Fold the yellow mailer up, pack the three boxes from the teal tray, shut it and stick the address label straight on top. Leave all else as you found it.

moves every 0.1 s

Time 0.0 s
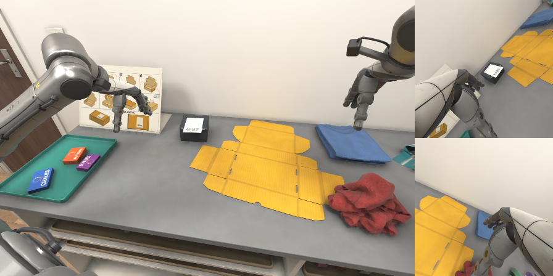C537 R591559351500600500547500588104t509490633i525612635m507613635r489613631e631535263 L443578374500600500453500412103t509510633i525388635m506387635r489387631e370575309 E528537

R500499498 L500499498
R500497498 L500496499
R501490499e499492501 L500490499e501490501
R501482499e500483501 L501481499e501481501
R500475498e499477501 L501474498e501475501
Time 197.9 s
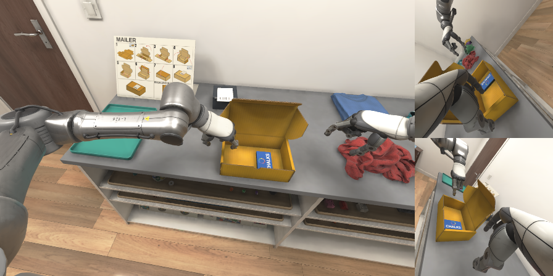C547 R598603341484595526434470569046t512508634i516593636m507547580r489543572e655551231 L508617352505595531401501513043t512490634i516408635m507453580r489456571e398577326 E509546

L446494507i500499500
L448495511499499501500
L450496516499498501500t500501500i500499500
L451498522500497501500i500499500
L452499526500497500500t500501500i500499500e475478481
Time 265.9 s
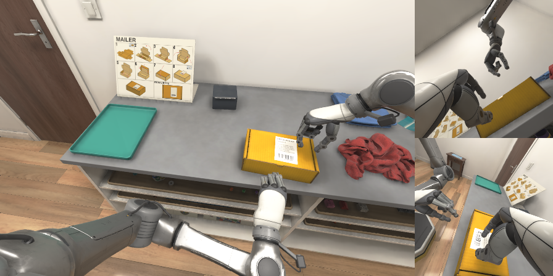C547 R580609343496599485412504548017t515527634i517574635m506547581r490543571e646564264 L548627322521548585489588453020t514475634i517424635m507453580r489457571e452633295 E509546

R537487492504508498500t500497500i500504500 L480488494e484505494
R537487492504507498500t500499500i500501500
R537487493504507498500t499496500i499504500
R535488494503507498500t499495500i499505500e508482475
R521492495502505498500e504486486
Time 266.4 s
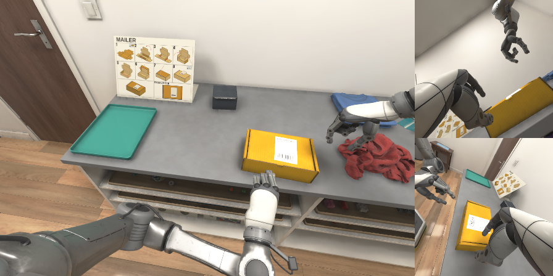C547 R600603340497600493420502560024t514523634i516579636m506547581r490543571e652555249 L543625321521547586489588454027t514479634i516419635m507453580r489457571e447634294 E509546

hold
R499499499i500501500
hold
R502500501500500499500
R518504508502504497500t500498500i500502500
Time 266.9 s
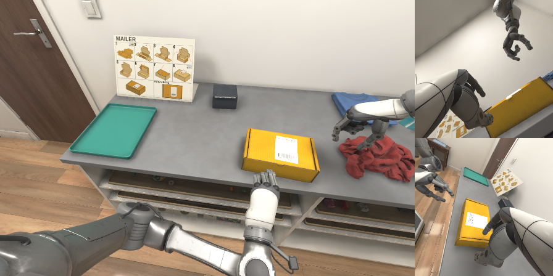C547 R602601340498600493421503561028t514520634i516582636m506547581r490543571e653552247 L543624321521547586489588454027t514479634i516419635m507453580r489457571e448634294 E509546

R535508517505508494500t500499500i500501500
R545510522507509492500t500497500i500503500
R546510524507509491500t500499500i500501500
R545510524507510491500t500496500i500503500
R545510523507511491500t500499500i500501500
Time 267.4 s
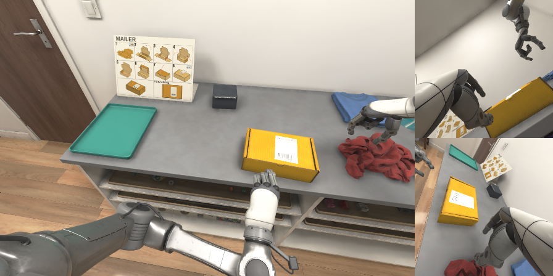C547 R624606352510599502432505573032t513518634i516584636m506547581r490543571e652555248 L543624321521547586489588454027t514479634i516419635m507453580r489457571e447634294 E509546

R546510523507510491500t500496500i500504500
R546510523508510491500t500499500i500501500
R546511524508510491500t500496500i500504500
R546511524507510491500t500498500i500501500
R545510524507510491500t499496500i500504500e495511515
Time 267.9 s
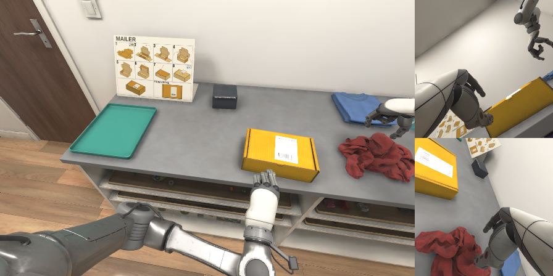C547 R650612365525596510447505585038t512513634i516588636m506547581r490543571e651560252 L543624321521547586489588454027t514479634i516419635m507453580r489457571e447634294 E509546

R545510524508510490500t500498500i500501500
R545510523508510490500t500496500i500504500
R545511523507510491500
R543514523506508492500t500497500i500503500
R539517523505506494500
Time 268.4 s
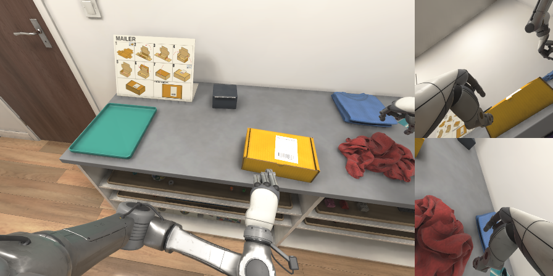C547 R674618377540590515463501593045t512509634i516593636m506547581r490543571e647567261 L543623321521547586489588454027t514479634i516419635m507453580r489457571e447634294 E509546

R533521521
R527525518502502497500
R518527513
R510527508
R504528502
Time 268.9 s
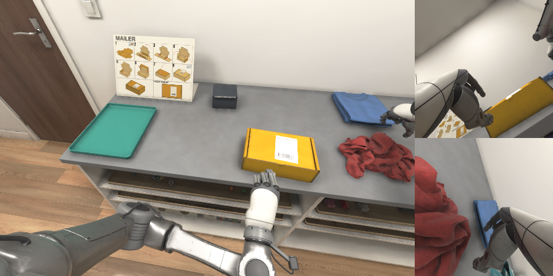C547 R687632385543589516466500594046t512508634i516593636m506547581r490543571e638574276 L543623321521547586489588454027t514479634i516419635m507453580r489457571e447634294 E509546

R499527500
R494522496
R489514493
R486506489
R482500487
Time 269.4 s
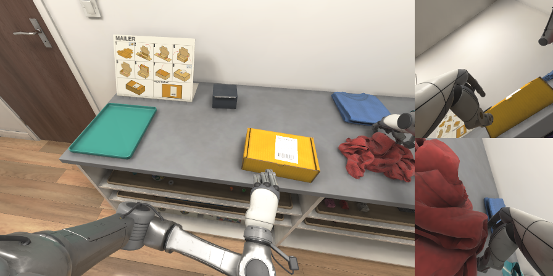C547 R685642384544588516466500594046t512508634i516593636m506547581r490543571e637580274 L543623321521547586489588454027t514479634i516419635m507453580r489457571e447634294 E509546

R480498486
R479499486e510500479
R480499486
R481498487
R482498488 L499499499
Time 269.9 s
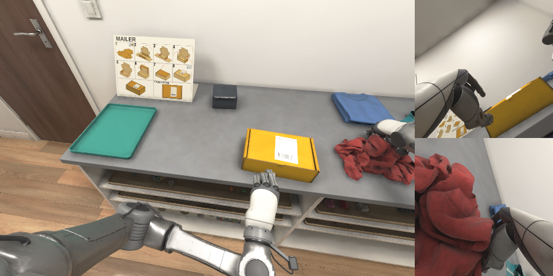C547 R675642377544588516466500594046t512508634i516593636m506547581r490543571e643581262 L543624321521547586489588454027t514479634i516419635m507453580r489457571e447634294 E509546

R486494490t500499499
R494486496
R502478501
R503468503
R500463500
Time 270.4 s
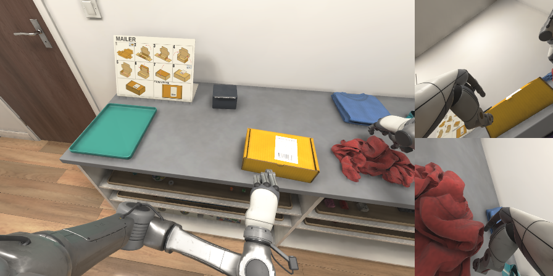C547 R673634376544588516466500594046t512508633i516593636m506547581r490543571e646577259 L543624321521547586489588454027t514479634i516419635m507453580r489457571e447634294 E509546

R496458496t500501501
R491457491
R485461484
R479468476
R473476468
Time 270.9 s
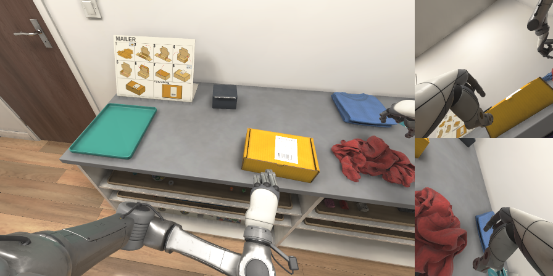C547 R668616371544588516466500594046t512508634i516593636m506547581r490543571e651566251 L543624321521547586489588454027t514479634i516419635m507453580r489457571e447634294 E509546

R469481461
R466484458
R466485457
R465486458e505471468
R467487461
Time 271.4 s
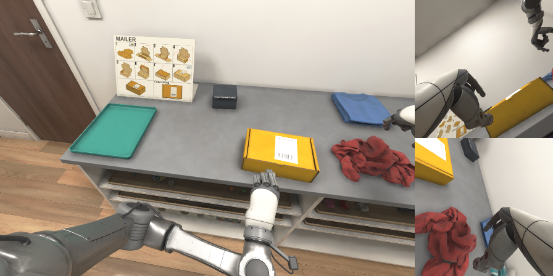C547 R652607352545588517466499594045t512509634i516593636m506547581r490543571e655554232 L543624321521547586489588454027t514479634i516419635m507453580r489457571e447634294 E509546

R478491474
hold
hold
hold
hold
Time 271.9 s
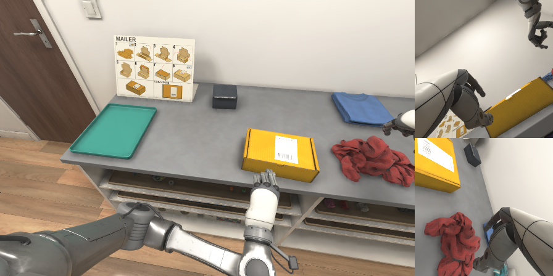C547 R645604343544588516466500594045t512509634i516593636m506547581r490543571e655548227 L543624321521547586489588454027t514479634i516419635m507453580r489457571e447634294 E509546

hold
hold
hold
hold
hold
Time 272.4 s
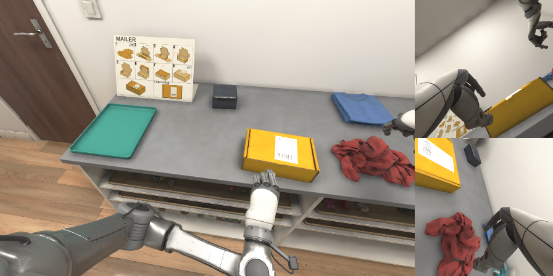C547 R645604343544588516466500594045t512509634i516593636m506547581r490543571e655548227 L543624321521547586489588454027t514479634i516419635m507453580r489457571e447634294 E509546

hold
hold
hold
hold
hold
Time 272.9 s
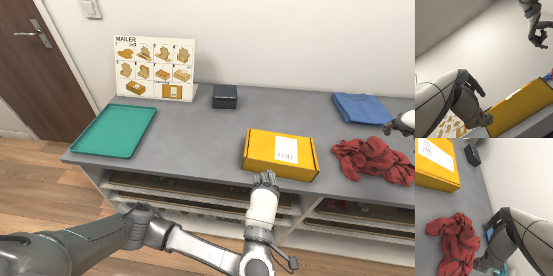C547 R645604343544588516466500594045t512509634i516593636m506547581r490543571e655548227 L543624321521547586489588454027t514479634i516419635m507453580r489457571e447634294 E509546

done
